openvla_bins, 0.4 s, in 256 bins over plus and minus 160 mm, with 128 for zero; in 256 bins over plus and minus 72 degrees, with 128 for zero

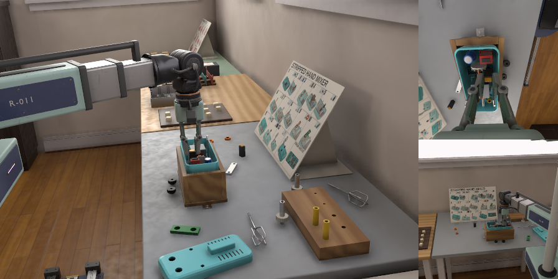R -47 24 1133, 5 93 36, -99 11 -13, 17. Base. Camera 562, -5 -93 -36

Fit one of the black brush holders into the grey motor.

128 130 129 128 128 128 25 128 128 128
